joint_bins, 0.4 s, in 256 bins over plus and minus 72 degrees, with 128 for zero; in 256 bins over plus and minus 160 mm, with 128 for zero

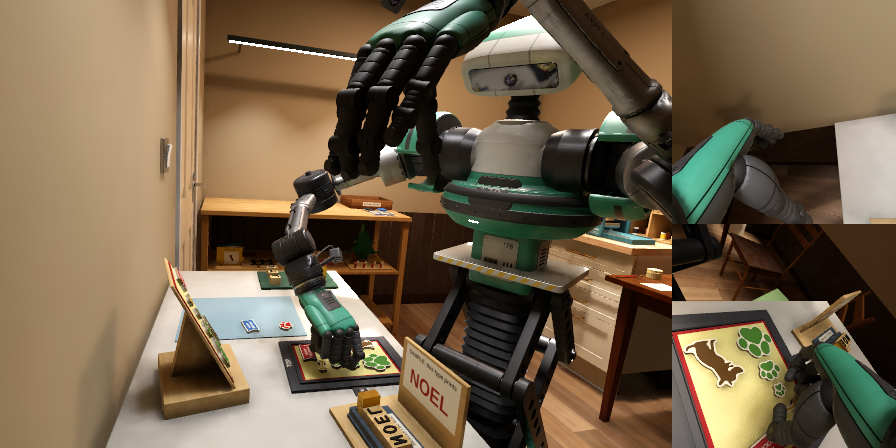R joints 57 49 -76 96 97 -57 -60, 414 -103 13, 0 -1 -100, -9 100 -1, 18, tips 16 22 107, 17 67 108, 6 43 74, -10 41 66, -22 40 58. L joints 85 23 -45 73 45 -96 31, 632 150 379, 0 -1 -100, -100 0 0, 96, tips 15 12 123, 21 -106 124, 4 -106 125, -13 -107 122, -28 -104 102. Torso joints 330. Base. Camera 897 356 382, -70 -70 -17, -71 70 8

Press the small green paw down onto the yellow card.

126 131 129 128 130 127 124 39 128 131 128 128 128 128 128 128 128 128 128 128 129 127 129 128 128 128 128 128 128 128 255 128 128 128 128 128 128 128 128 128 128 128 128 128 128 128 128 128 128 128
